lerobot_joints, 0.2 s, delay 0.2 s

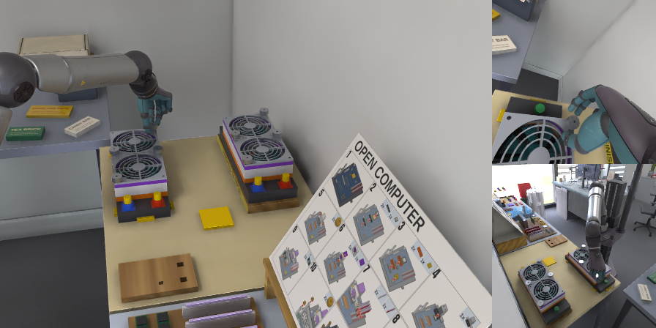R joints -11 36 23 73 3 42 -31, 593 324 94, 0 -3 -100, 57 82 -3, 36, tips 15 21 124, 24 72 125, 7 73 125, -10 40 65, -22 39 59. Torso joints 501. Base. Camera 245 -1001 848, 36 76 -54, 91 -41 2
{"j1.pos": -11.0, "j2.pos": 35.6, "j3.pos": 23.2, "j4.pos": 72.8, "j5.pos": 3.3, "j6.pos": 41.5, "j7.pos": -30.8, "grip.pos": 38, "thumb_x.pos": 15.1, "thumb_y.pos": 21.1, "thumb_z.pos": 123.9, "index_x.pos": 24.2, "index_y.pos": 72.2, "index_z.pos": 125.1, "middle_x.pos": 6.6, "middle_y.pos": 72.8, "middle_z.pos": 124.9, "ring_x.pos": -9.8, "ring_y.pos": 40.0, "ring_z.pos": 65.3, "little_x.pos": -21.6, "little_y.pos": 39.0, "little_z.pos": 58.8, "t1.pos": 500.9, "forward.pos": 0.0, "left.pos": 0.0, "turn_left.pos": 0.0}

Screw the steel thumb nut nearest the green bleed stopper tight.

{"j1.pos": -6.7, "j2.pos": 56.6, "j3.pos": 41.2, "j4.pos": 41.7, "j5.pos": 2.6, "j6.pos": 82.2, "j7.pos": -80.4, "grip.pos": 38, "thumb_x.pos": 14.9, "thumb_y.pos": 21.2, "thumb_z.pos": 123.9, "index_x.pos": 24.2, "index_y.pos": 73.1, "index_z.pos": 125.2, "middle_x.pos": 6.6, "middle_y.pos": 73.0, "middle_z.pos": 125.4, "ring_x.pos": -9.8, "ring_y.pos": 40.1, "ring_z.pos": 65.8, "little_x.pos": -21.4, "little_y.pos": 39.0, "little_z.pos": 59.2, "t1.pos": 500.9, "forward.pos": 0.0, "left.pos": 0.0, "turn_left.pos": 0.0}
